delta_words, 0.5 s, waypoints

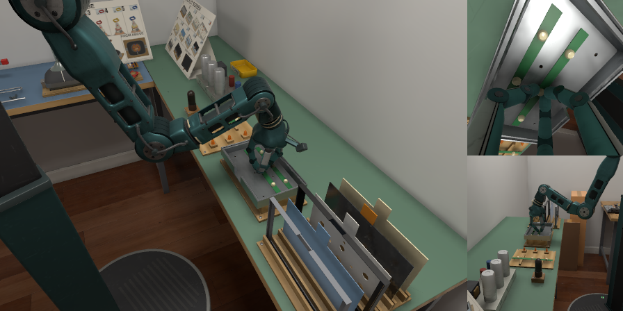R 69 589 652, -20 98 -5, -87 -20 -44, 5, tips 0 -18 151, 6 3 152, -6 4 151. Base. Camera 643, -1 64 77, 100 1 0

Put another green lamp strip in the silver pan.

R down 2 tipaway 0 open 7t500496500i503502500m497502500
